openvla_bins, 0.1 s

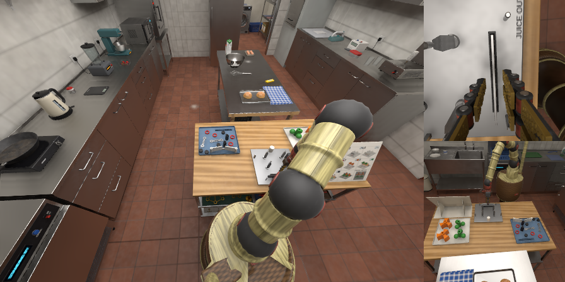R 480 217 963, -1 63 78, 1 78 -63, 27. Base. Camera 1793, 0 -63 -78

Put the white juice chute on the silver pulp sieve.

126 119 117 128 129 129 52 128 128 128
